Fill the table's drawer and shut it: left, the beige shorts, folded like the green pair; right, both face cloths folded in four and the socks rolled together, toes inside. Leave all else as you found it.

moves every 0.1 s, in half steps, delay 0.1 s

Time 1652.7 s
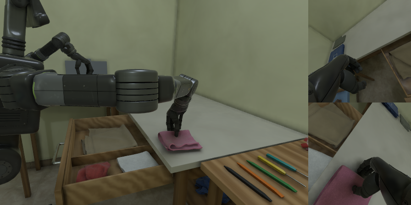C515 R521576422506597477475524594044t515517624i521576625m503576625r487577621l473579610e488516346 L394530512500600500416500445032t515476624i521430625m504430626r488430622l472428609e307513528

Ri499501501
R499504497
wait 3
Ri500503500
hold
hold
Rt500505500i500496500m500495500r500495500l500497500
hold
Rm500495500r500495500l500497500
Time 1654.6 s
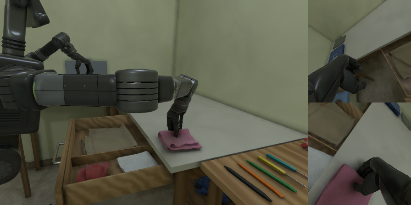C515 R521576422507596474475527593023t515525625i521564626m504561626r487564621l473569610e488516346 L394530512500600500416500446032t515476624i521430625m504430626r488430622l472428609e307513528

R501504492495500498500t500509499i500493499m500495499r500496500l500494500
R501504492495500498500t501504499i500493499m500494499r500495500l500494500
R500504491494500499500i500494500r500495500l500494500
R500504491494500499500i500494500m500495500r500495500l500494500
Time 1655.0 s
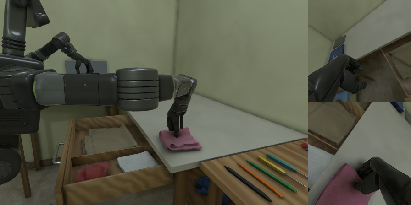C515 R522577421508595471476531592016t515526625i521559626m504556625r487558621l473562610e488515347 L394530512500600500416500445032t515476624i521430625m504430626r488430622l472428609e307513528

R500502491494500499500i500493500m500495500r500495500l500494499
R500502491495500498500i500492499m500494500r500495500l500494499
R500504491495500498500i500491498m500493499r500495500l500494500
R501504492t500507499i500494498m500498499r500494500l500494500
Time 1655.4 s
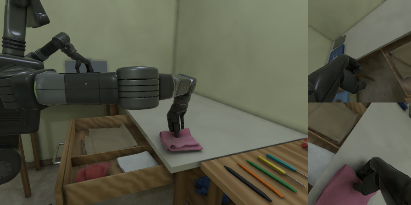C515 R522577420509594467476534591013t515524625i522553626m504552627r487552622l472554609e489515348 L394530512500600500416500445032t515476624i521430625m504430626r488430622l472428609e307513528

Rt501520495i499490496m500496497
Rt503533490i498484494m500493496
R499502497t504539485i497480491m501491495
Rm501491495
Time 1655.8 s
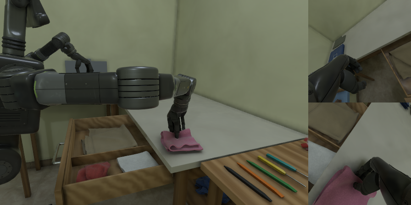C515 R522577419509593466476536590008t515527625i525549625m504550625r487548622l472549609e489515348 L394530512500600500416500446032t515476624i521430625m504430626r488430622l472428609e307513528

R498504499t504538485i494481491m501489495
hold
Rt504538484i497480490
Rt504539484m500488494
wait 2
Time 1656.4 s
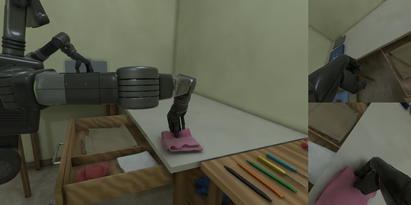C515 R522577419510593466476536590007t515528625i521550625m505550626r487548622l472549609e489515348 L394530512500600500416500446032t515476624i521430625m504430626r488430622l472428609e307513528

R499492497
R501486494502500501500
R500480491504500502500
R499476488504500502500
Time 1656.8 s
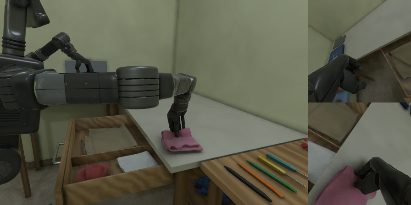C515 R522576419509593466476536590006t514529625i521550626m504550626r487548622l472549609e488514348 L394530512500600500416500446032t515476624i521430625m504430626r488430622l472428609e307513528

R499470488504500502500
R501468487504500502500
R503462484505500502500
R505458478507500503500
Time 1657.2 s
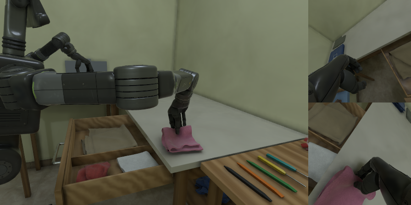C515 R522571417508595468476533591006t514529625i521550626m504550626r487548622l472549609e488513345 L394530512500600500416500446032t515476624i521430625m504430626r488430622l472428609e307513528

R506454472510500502500
R507452466510498502500
R505448465510498502500
R504448467510500502500e488488473
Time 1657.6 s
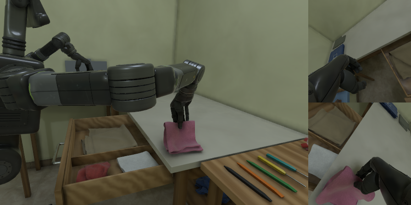C515 R524562412507596475475526593006t514529625i521550626m504550626r487548622l472549609e486512339 L394530512500600500416500446032t515476624i521430625m504430626r488430622l472428609e307513528

R503450475512500503500e490490478
R500452480511498505500e490490482
R491454487509498504500
R481454489510498502500
